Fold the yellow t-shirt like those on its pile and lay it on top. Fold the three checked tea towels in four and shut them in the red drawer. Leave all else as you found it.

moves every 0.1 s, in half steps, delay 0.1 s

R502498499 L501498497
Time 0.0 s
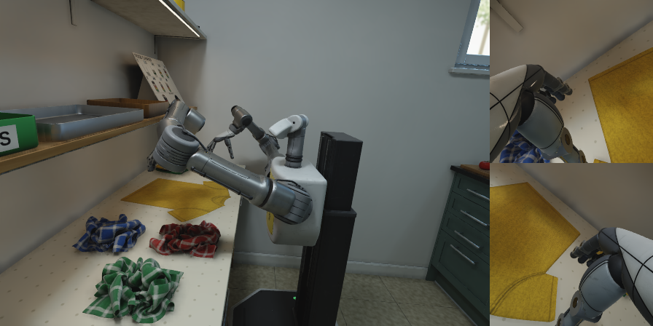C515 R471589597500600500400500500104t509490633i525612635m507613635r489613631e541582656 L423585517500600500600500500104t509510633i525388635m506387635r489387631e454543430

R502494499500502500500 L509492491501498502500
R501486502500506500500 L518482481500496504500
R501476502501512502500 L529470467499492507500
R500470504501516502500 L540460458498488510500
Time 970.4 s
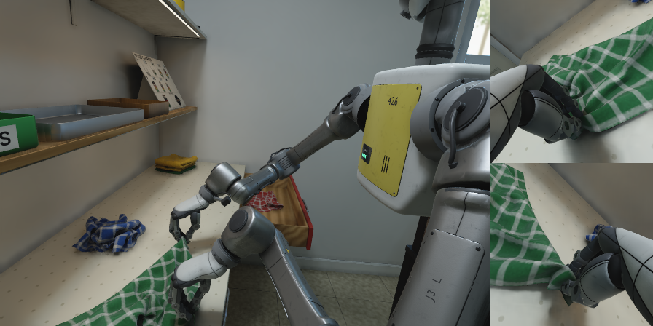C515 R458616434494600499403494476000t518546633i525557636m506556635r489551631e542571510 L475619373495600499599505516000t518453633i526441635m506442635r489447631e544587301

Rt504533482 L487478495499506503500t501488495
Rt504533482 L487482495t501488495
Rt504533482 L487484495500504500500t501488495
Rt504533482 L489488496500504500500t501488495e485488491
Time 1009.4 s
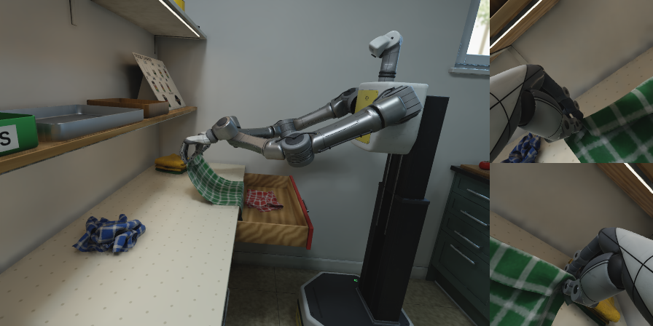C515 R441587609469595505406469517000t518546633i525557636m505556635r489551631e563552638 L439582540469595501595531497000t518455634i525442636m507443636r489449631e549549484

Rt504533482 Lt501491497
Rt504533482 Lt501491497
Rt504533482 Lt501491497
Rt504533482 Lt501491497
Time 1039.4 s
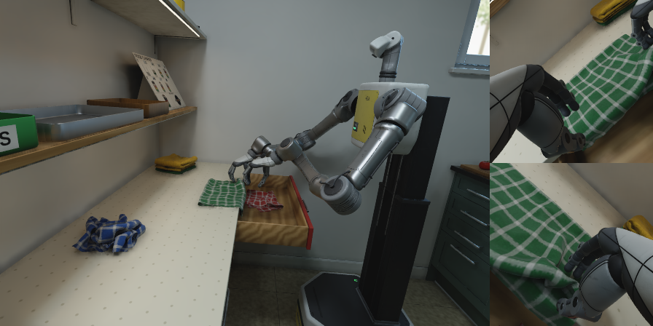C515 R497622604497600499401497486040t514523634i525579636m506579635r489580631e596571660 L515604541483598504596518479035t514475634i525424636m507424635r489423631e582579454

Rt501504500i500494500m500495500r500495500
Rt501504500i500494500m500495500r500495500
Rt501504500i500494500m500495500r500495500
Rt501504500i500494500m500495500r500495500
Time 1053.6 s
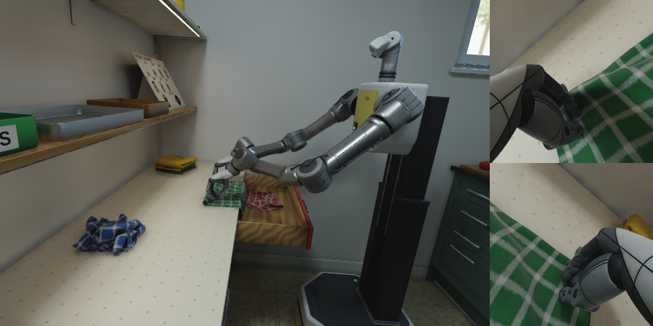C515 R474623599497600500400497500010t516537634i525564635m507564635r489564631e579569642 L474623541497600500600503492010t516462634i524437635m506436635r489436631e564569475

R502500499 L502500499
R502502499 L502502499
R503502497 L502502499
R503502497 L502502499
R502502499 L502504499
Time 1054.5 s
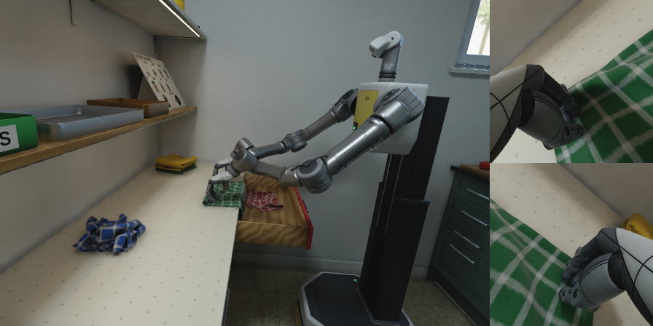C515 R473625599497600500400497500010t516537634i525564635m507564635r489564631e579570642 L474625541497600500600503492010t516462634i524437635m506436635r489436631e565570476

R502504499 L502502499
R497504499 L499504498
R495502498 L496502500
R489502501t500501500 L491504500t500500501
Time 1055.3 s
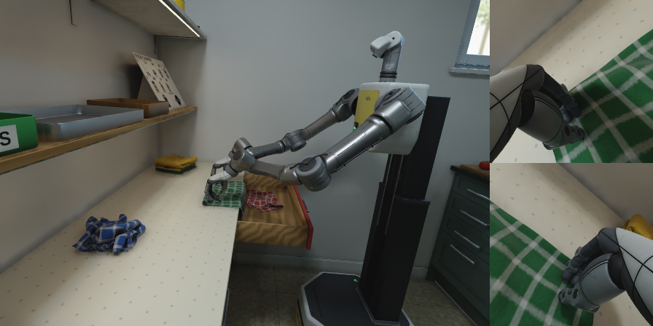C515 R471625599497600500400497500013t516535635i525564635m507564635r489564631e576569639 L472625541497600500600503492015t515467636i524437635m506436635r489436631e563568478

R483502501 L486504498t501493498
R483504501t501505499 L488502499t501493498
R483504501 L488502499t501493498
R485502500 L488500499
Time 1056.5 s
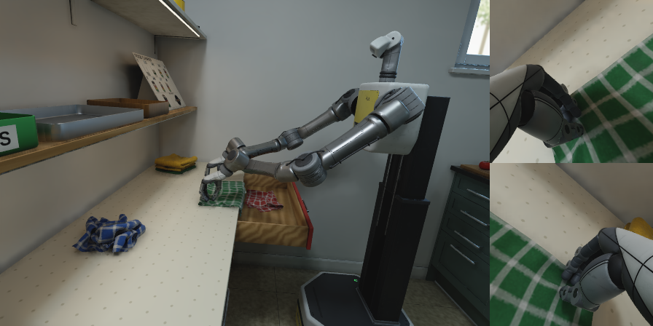C515 R463625599497600500400497500009t517539634i525564635m507564635r489564631e571566634 L466625541497600500600503492009t517461634i524437635m506436635r489436631e561566482

hold
Rt500499500i500502500m500502500r500502500 L501500497t500499499
R502490499t499494500i500505500m500505500r500505500 L503490497
R504472498500496500500t498489500i500509501m500508501r500508500 L503474497501498502500t500500499
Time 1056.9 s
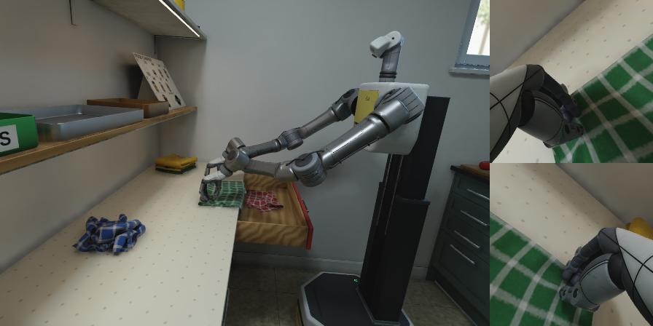C515 R463625599497600500400497500009t517538634i525564635m507564635r489565631e571566634 L466625541497600500600503492009t517461634i524437635m506436635r489436631e561566482

R505454498498492501500t498487500i500510500m500510500r500510500 L506454499t500501500
R508442499498492501500t498488500i500511500m500511500r500511500 L513444499500500504500t500502501
R510450498500484500500m500508500r500508500 L520448500501502506500
R510468498501476502500 L523460498501504508500
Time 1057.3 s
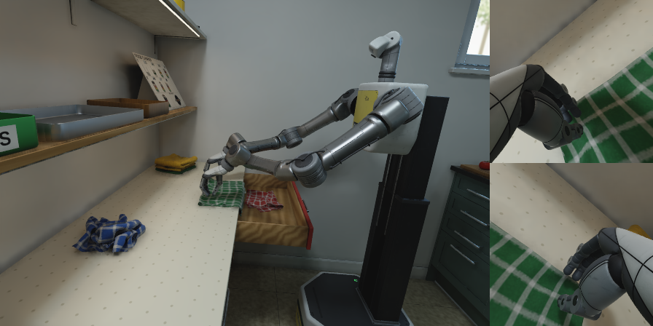C515 R463617599496600499400496496034t514525634i525575635m507576635r489576631e571564639 L467617541495600500600505493009t517462634i524437635m506436635r489436631e561565478

R512482492500470500500 L533470500502506510500
R515488489500466500500 L545474502502508510500e517512466
R519488485500464500500 L557476505501508511500e522514466
R521490484500464500500 L567480507501508511500e529522467
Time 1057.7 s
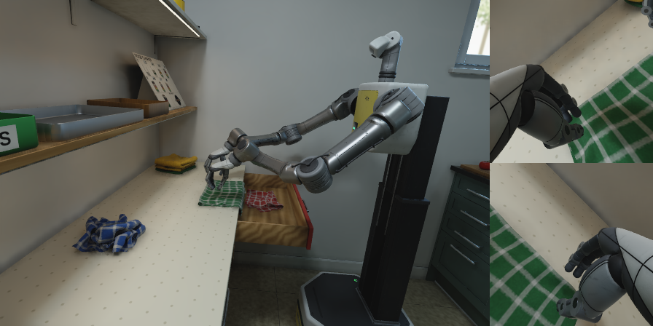C515 R465612598496600499403496475042t514521634i525580635m507580635r489581631e571560645 L473610541488599502599512489010t516463634i524437635m506436635r489436631e564568470

R522492481500464500500 L573482511503508512500e532526470
R521492479498464501500 L577484511503508512500
R522492477498464501500 L580488512502508510500
R522494477500464500500 L578492513501508511500
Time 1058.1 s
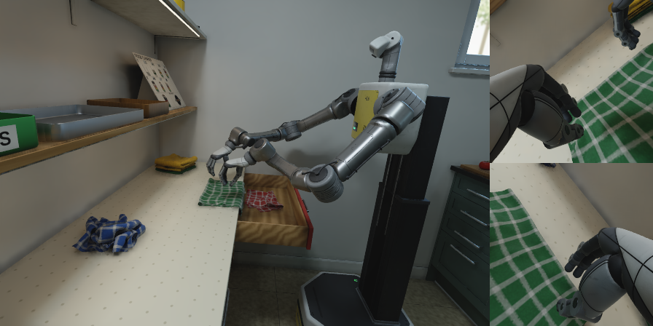C515 R469611594496600499412496453042t514521634i525580635m507580635r489581631e571555649 L486606543480598504597521484010t516463634i524437635m506436635r489436631e572573463

R522496477500464500500 L576496514501510511500
R521496477500464500500 L572498513501508511500e534522482
R518498476500464500500 L568502515503506512500e534522489
R518500476499464498500 L565504517503504512500e539526498
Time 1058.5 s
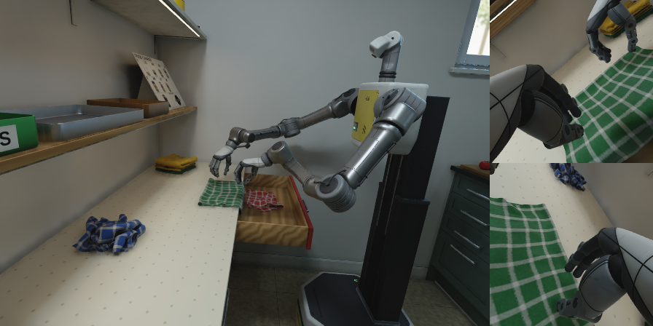C515 R474610589495600498430495428042t514521634i525580635m507580635r489581631e569551651 L504604546470595507593530478010t516463634i524437635m506436635r489436631e581579459

R518498476499464498500 L562508520503502512500e540528506
R518500476500464500500 L561512523503500512500e539528509
R517500475502464499500 L561516527503500512500
R517500475502466499500 L561520527502502510500
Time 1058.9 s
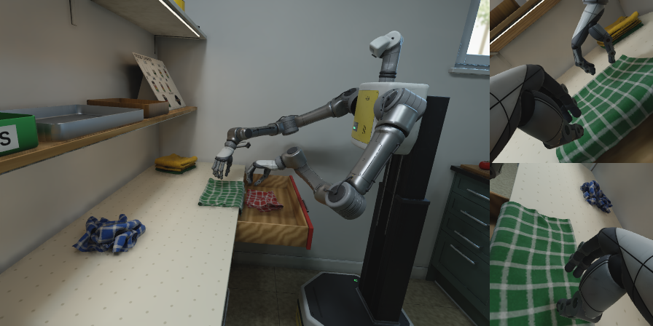C515 R477611584496600497452495412042t514521634i525580635m507580635r489581631e566548649 L517605551462592510589540478010t516463634i524437635m506436635r489436631e590586459

R519502474500466500500 L560524530503502512500
R518504472500464500500 L558526531503502512500e541524517
R515504475502468499500 L555526530503502512500e533520516
R513504476501472497500 L547526527502500510500e531516515
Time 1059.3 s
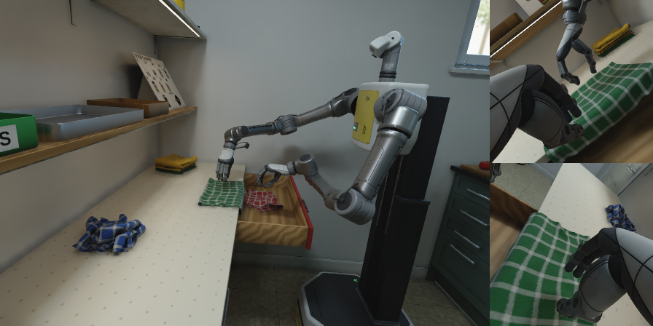C515 R481612578496600496477496403042t514521634i525580635m507580635r489581631e562547644 L529610557454588512585548478010t516463634i524437635m506436635r489436631e599592462

R510502482501478497500 L536522521503500507500
R508500488500484500500 L527516516
R506500493500492500500 L517508508501502502500
hold
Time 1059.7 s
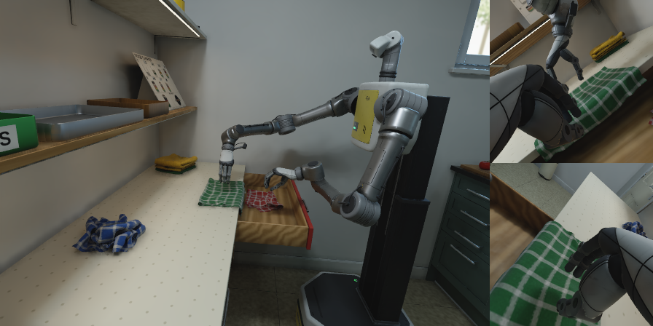C515 R483613575498600496495496400042t514521634i525580635m507580635r489581631e560546638 L537615562449585514582553478010t516463634i524437635m506436635r489436631e605595465

hold
hold
hold
hold
B506501500
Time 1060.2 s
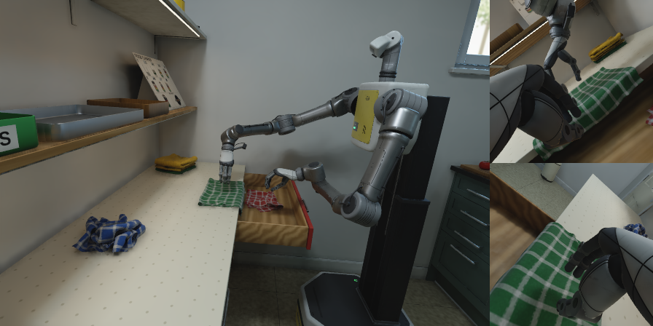C515 R483613574498600496495496400042t514521634i525580635m507580635r489581631e559546638 L537615563449585514582553478010t516463634i524437635m506436635r489436631e606595465

L502500499 B517503500
B529506500
B537507500
B538507500
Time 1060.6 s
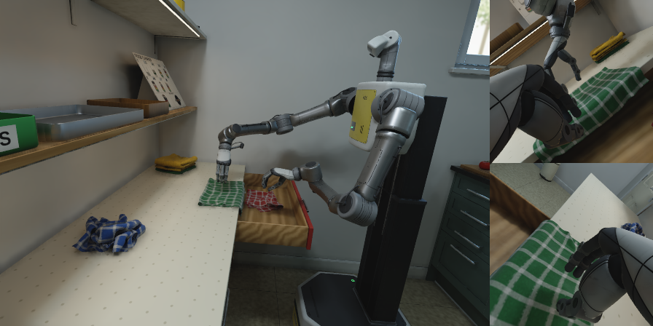C515 R477612573498600496495496400042t514521634i525580635m507580635r489581631e552546636 L531615562448585514582553478010t516463634i524437635m506436635r489436631e599595464

B533506500
B522505500
B509502500
hold
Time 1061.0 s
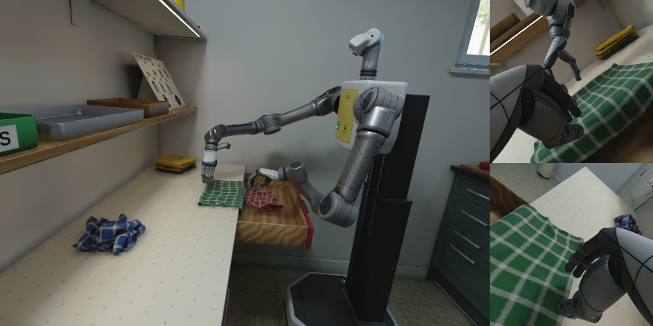C515 R461614571499600496495496400042t514521634i525580635m507580635r489581631e539546635 L516616560449585514582553478010t516463634i524437635m506436635r489436631e585595462

hold
hold
hold
hold
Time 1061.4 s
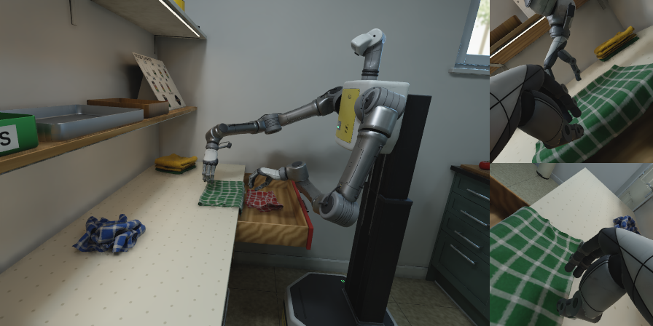C515 R463612571498600496495496400042t514521634i525580635m507580635r489581631e538546635 L517615560449585514582553478010t516463634i524437635m506436635r489436631e585595462

hold
hold
hold
hold
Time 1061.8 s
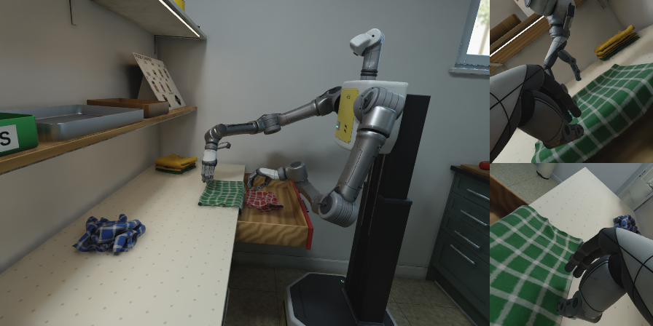C515 R462613571498600496495496400042t514521634i525580635m507580635r489581631e538546634 L516615560449585514582553478010t516463634i524437635m506436635r489436631e585595462

R501504497
R503510497
R505514498
R505518498
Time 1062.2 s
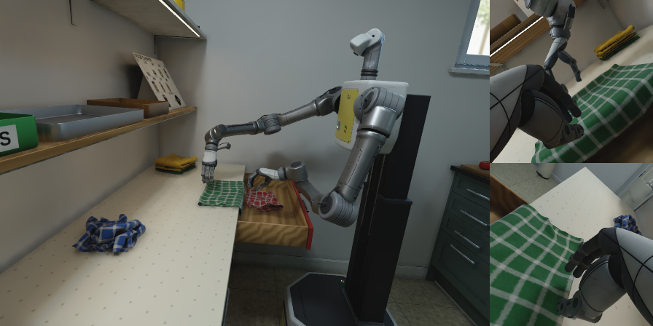C515 R462614571498600496495496400042t514521634i525580635m507580635r489581631e538547634 L516615560449585514582553478010t516463634i524437635m506436635r489436631e585595462

R505524496
R505526496
R505524496
R503518497
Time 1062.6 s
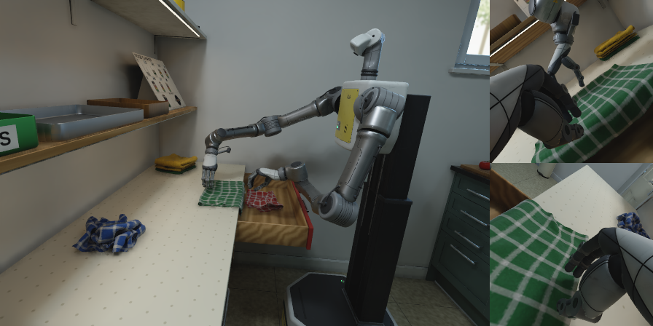C515 R462619570498600496495496400042t514521634i525580635m507580635r489581631e539549631 L516615560449585514582553478010t516463634i524437635m506436635r489436631e585595462

R503512497
R503508497501498502500
hold
hold
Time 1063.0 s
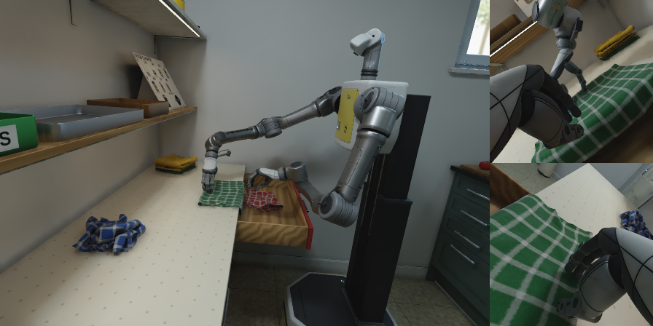C515 R463623570498600496496496400042t514521634i525580635m507580635r489581631e539550629 L516615560449585514582553478010t516463634i524437635m506436635r489436631e585595462

hold
R503502501
R504506498
R504510498
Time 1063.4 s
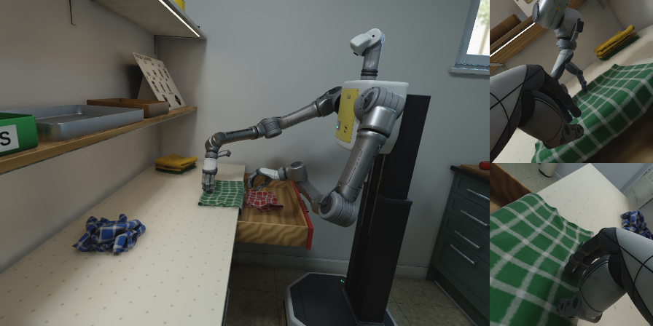C515 R463624570498600496496496400042t514521634i525580635m507580635r489581631e539551629 L516615560449585514582553478010t516463634i524437635m506436635r489436631e585595462

R502510499
R502508499
R502510499
R502508499
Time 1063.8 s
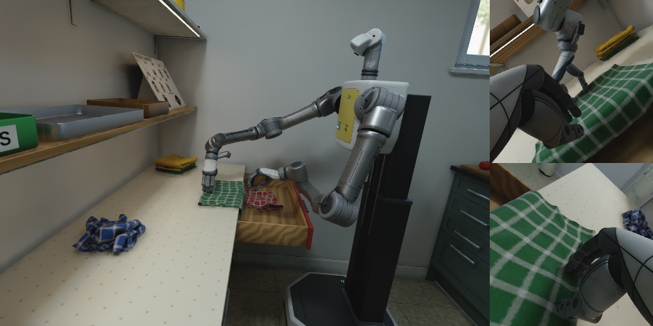C515 R463625569498600497496497400042t514521634i525580635m507580635r489581631e539551628 L517615560449585514582553478010t516463634i524437635m506436635r489436631e585595462

R503506501499500498500
hold
Rt500500501
hold
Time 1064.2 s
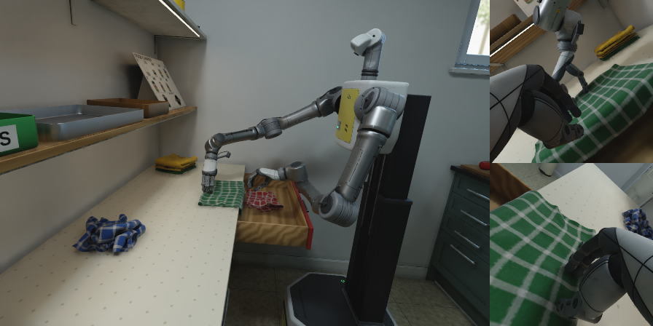C515 R463625570498600497496497400042t514522634i525580635m507580635r489581631e539551627 L516615560449585514582553478010t516463634i524437635m506436635r489436631e585595462

hold
Rt500502500i500498500m500498500r500498500
Rt501505500i500495500m500494500r500494500
R504504498t501508500i500492500m500491500r500491500
R504504498t502512500i500490500m500490500r500490500
Rt500501500i500489500m500489500r500490500
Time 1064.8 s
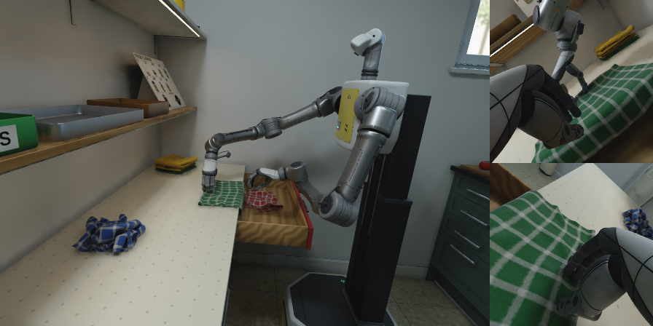C515 R463625570498600497496497400034t514523635i525573635m507573635r489573631e539551628 L516615560449585514582553478010t516463634i524437635m506436635r489436631e585595462

Rt501503499i500495500m500499500r500495500
Rt501512498i500497499m500498499r500495500
Rt502520496i499496498m500498498
Rt502524494i499493497m500495498r500497500
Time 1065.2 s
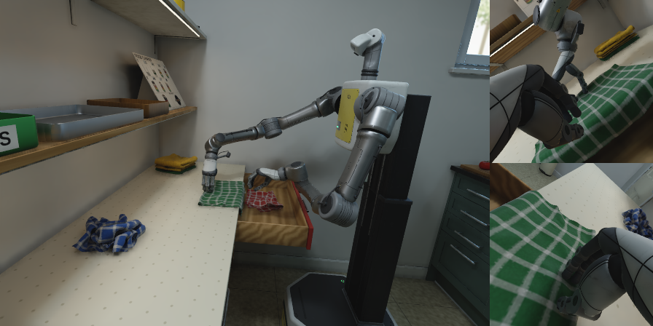C515 R462625570498600497496497400023t515527634i525565635m507567635r489565631e539551628 L516615560449585514582553478010t516463634i524437635m506436635r489436631e585595462

Rt501517495r500498500
R504502498t500509498m500497500r500498500
Rt499504499
R503502501t499505499i500496500m500498500r500498500
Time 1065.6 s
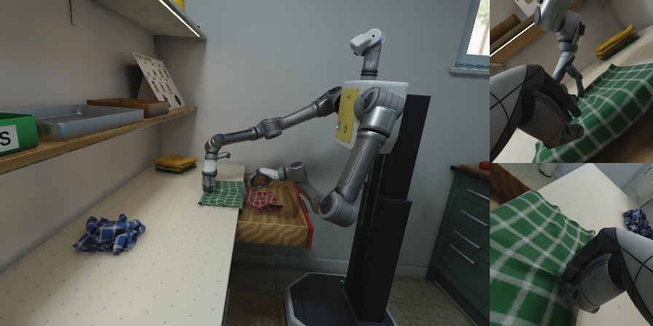C515 R463626569498600496496496400001t518544631i524561633m507562633r489562631e539551627 L516615560449585514582553478010t516463634i524437635m506436635r489436631e585595462

R502506499t499505499m500498500r500498500
Rt499506499i500495499m500497500r500498500
Rt500507498i499494499r500498500
R503504501t500508497m500497499r500498500
Rt500508497i499493498m500497499r500498500
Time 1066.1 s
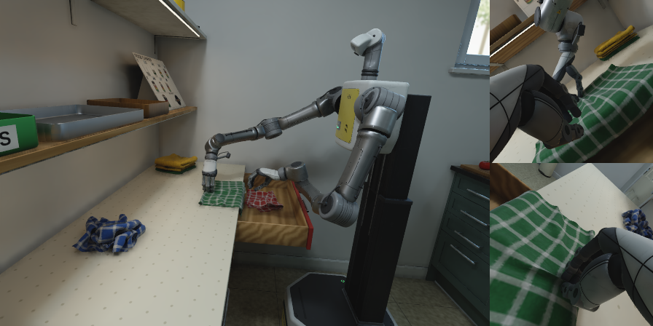C515 R462626569498600496496496400000t518544632i524560634m507560634r489559631e539551627 L517615560449585514582553478010t516463634i524437635m506436635r489436631e585595462

Rt500509497r500498500
Rt500509497
Rt500509497i499493498
Rt500508497r500499500
Rt500509497m499497500
Rt500509497
Rt500510497i499492498
Rt500510497m500497499r500499500
Rt500510496i499492497
Rt501511496i499491497m500496498r500498500
Rt501511496
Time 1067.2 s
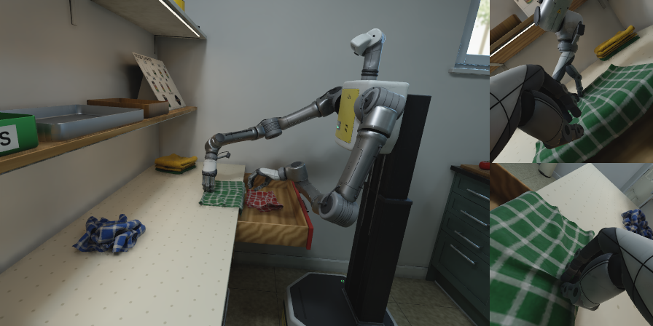C515 R462625569498600496496496400000t518544632i525559635m506558634r489555632e539551627 L516615560449585514582553478010t516463634i524437635m506436635r489436631e585595462

Rt500511496
Rt501511496
Rt501511496
Rt501511496
R502498499500500500500t501511496
R503500501t500510497i499493497m500497499
R505502502t500509497
R509498500503500501500t500508498i499494498
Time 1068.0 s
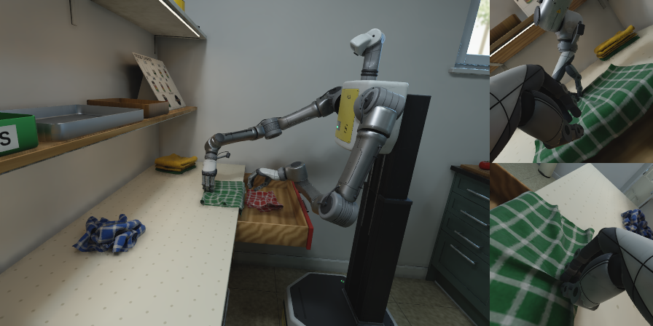C515 R462625569498600496496496400000t518544632i525559635m506558634r489554632e539551627 L516615560449585514582553478010t516463634i524437635m506436635r489436631e585595462

R509494500t500507498
R507488501t500506498
R508484503t500506498m500497499r500499500
R507484501t500506498
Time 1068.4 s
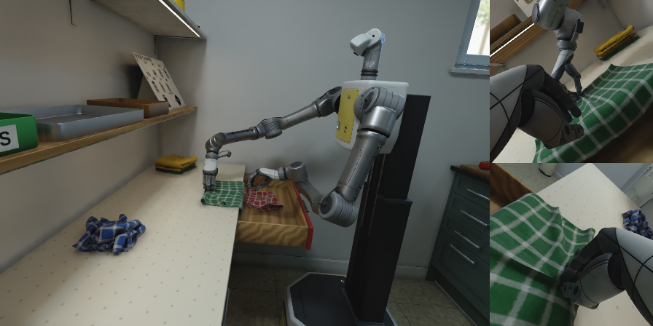C515 R463624570498600497496497400000t518545633i525559635m506558634r489554632e539551629 L516615560449585514582553478010t516463634i524437635m506436635r489436631e585595462

R508486499t500506498
R506488499t500506498
R504490500t500506498
Rt500506498
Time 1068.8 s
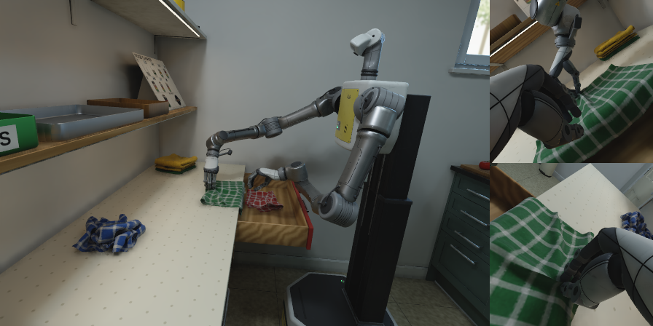C515 R464621570498600497496497400000t518545633i525559635m506557635r489553632e540551632 L516615560449585514582553478010t516463634i524437635m506436635r489436631e585595462

Rt500506498
Rt500506498
Rt500506498
Rt500506498 Lt500499500i500498500m500497500r500498500
Rt500506498 Lt503485496i499496500m500496499r500496499
Rt500506498 Li499494501m500496499r500493501
Rt500506498 Lt503486496i499491502m500491503r501492502
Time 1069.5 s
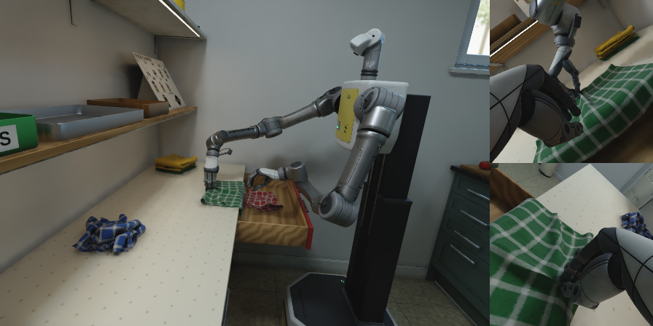C515 R464621570498600497496497400000t518545633i525559635m506557635r489553632e540551632 L516615560449585514582553478005t518455633i524434635m506433635r489433631e585595462

Rt500506498 Li499491502m499491503r500492502
Rt500506498 Li500491501m499491502r498491502
Rt500506498 Li500491501m499491502r498491502
Rt500506498 Li500491501m500491502r498491501
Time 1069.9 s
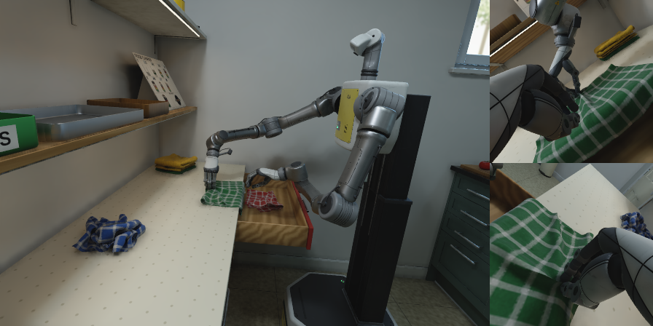C515 R464621570498600497496497400000t518545633i525559635m506557635r489553632e540551632 L516615560449585514582553478007t520445630i523422637m505422638r488422634e585595462

Rt500506498 Li500491501m500491502r499491501
Rt500506498 Li500491500m500491501r499491501
Rt500506498 Li501491500m500491501r499491500
Rt500506498 Li501491500m500491501r499491500
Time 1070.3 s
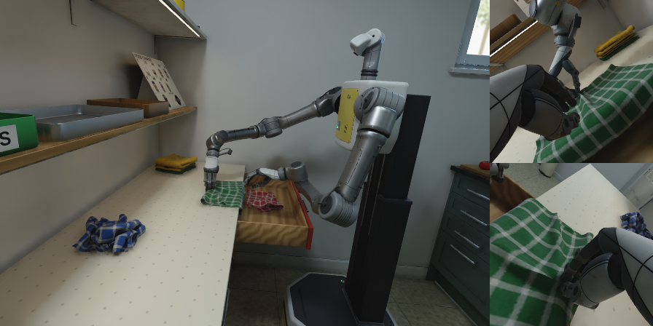C515 R464621570498600497496497400000t518545633i525559635m506557635r489553632e540551632 L516615560449585514582553478018t520445630i523411638m505410640r486410635e585595462

Rt500506498 Li501491499m500491500r499491500
Rt500506498 Li500491499m500491500r500491499
Rt500506498 L502502499i500491499m500491500r500491499
Rt500506498 L502510499t500499499i500492498m500491499r500491499
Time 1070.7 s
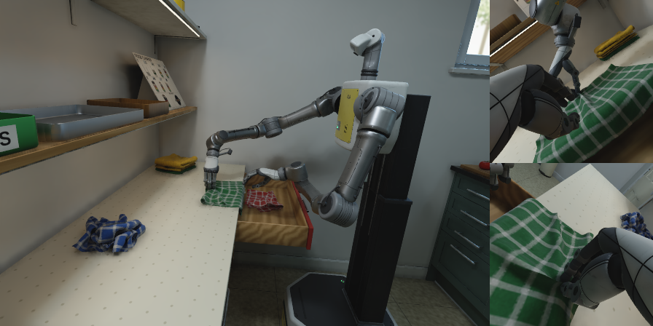C515 R464621570498600497496497400000t518545633i525559635m506557635r489553632e540551632 L516615560449585514582553478030t520445630i524398637m505399641r486398634e585595462

Rt500506498 L502520499501500502500m500491499r499491498
Rt500506498 L502526499i501496499m500491499r499491498
Rt500506498 L503532497502500504500t500499499i501493498m500491498r499491498
Rt500506498 L504536498i501494498m500491498r499491497
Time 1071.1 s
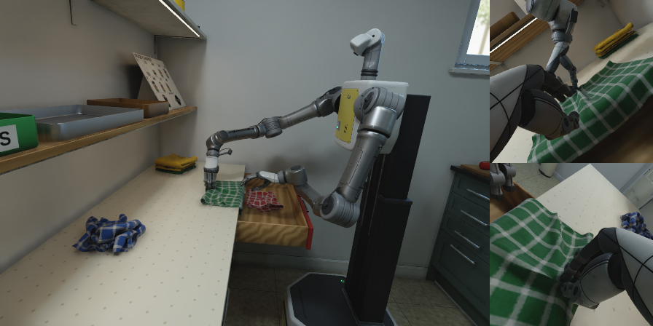C515 R464621570498600497496497400000t518545633i525559635m506557635r489553632e540551632 L516620560448584514581554478039t520444629i525391636m505387640r485386632e586595462

Rt500506498 L502536499500500504500m500491498r499491497e500500500
Rt500506498 L500536500i500495498m500491497r499491497e496498502
Rt500506498 L499536498502500504500i500494498m500491497r499491496e499500503
Rt500506498 L502536499i500494497m500491496r500491496
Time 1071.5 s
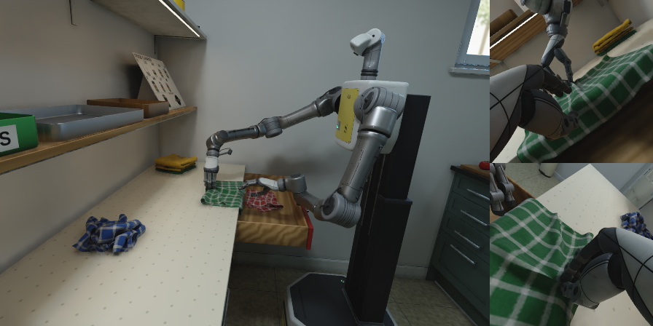C515 R464621570498600497496497400000t518545633i525559635m506557635r489553632e540550632 L516628559445583514580556478047t520443628i525384633m505375636r484375629e587596462

Rt500506498 L499534498502500504500i500495497m500491496r500492496
Rt500506498 L495534498i501496498m500491496r500492495
Rt500506498 L491532500502500504500i501492496m500491496r499492495
Rt500506498 L489528501i501492496m500491495r499492495
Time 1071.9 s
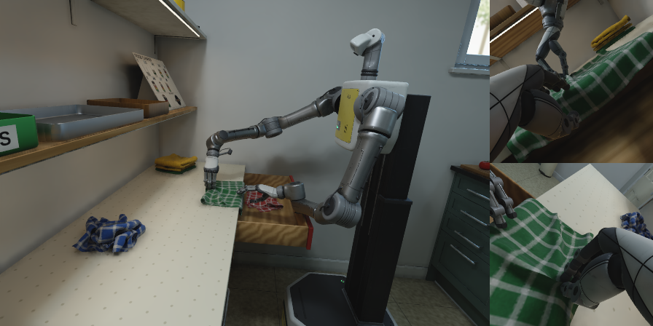C515 R464621570498600497496497400000t518545633i525559635m506557635r489553632e540550632 L515636559443581515578559479057t520443628i526377630m505363631r483364623e588596463

Rt500506498 L491522500501502502500i500493496m500491495r499492494
Rt500506498 L495514498t500501501i500493496m500492495r499493494
Rt500506498 L497508499i501493496m500492494r499493494
Rt500506498 L500502500500500500500t500501501i501494496m500492494r499493494
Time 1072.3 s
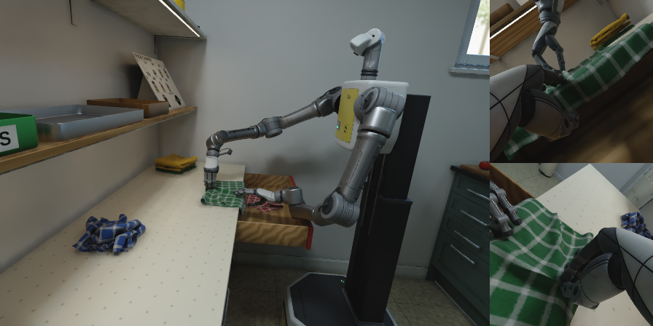C515 R464621570498600497496497400000t518545633i525559635m506557635r489553632e540550632 L513641559442580516577560479068t520444629i527366624m505352625r482354615e587596464

Rt500506498 L500500500t500501501m500492494r499494494
Rt500506498 Li500497498m500492494
Rt500506498 Li500496497m500493494r500497496
Rt500506498 Lm500494494r500497496
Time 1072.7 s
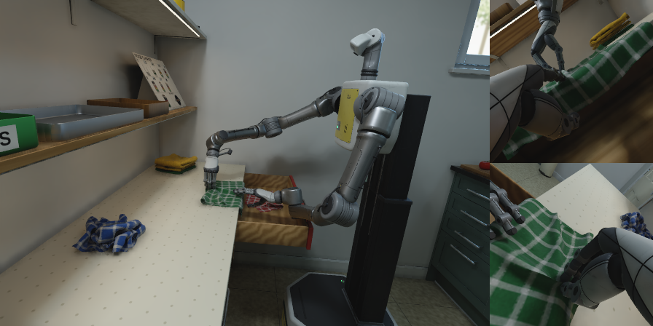C515 R464621570498600497496497400000t518545633i525559635m506557635r489553632e540550632 L513641560442580516577560479078t520445630i527360620m505342617r481347609e587596465

Rt500506498 Li500497498m500495496r500497497
Rt500506498 Lm500497497
Rt500506498 Lm500498498
Rt500506498 Li500497497
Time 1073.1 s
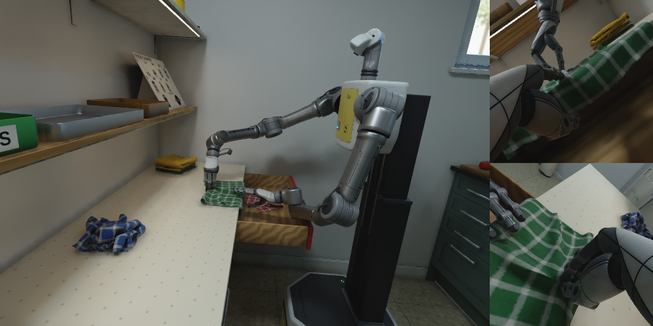C515 R464621570498600497496497400000t518545633i525559635m506557635r489553632e540550632 L513641560442580516577560479082t520445630i527357617m505336612r481343605e587596465

Rt500506498
Rt500506498 Li501497497
Rt500506498 Li501497497
Rt500506498 Li501496497
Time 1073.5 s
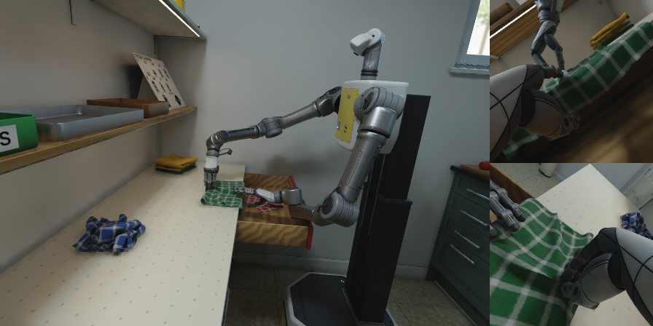C515 R464621570498600497496497400000t518545633i525559635m506557635r489553632e540550632 L513641560442580516577560479084t520445630i528354614m505335611r481343605e587596465

Rt500506498 Li500496496
Rt500506498 Li500497497
Rt500506498 Li500497497
Rt500506498 Li500497497
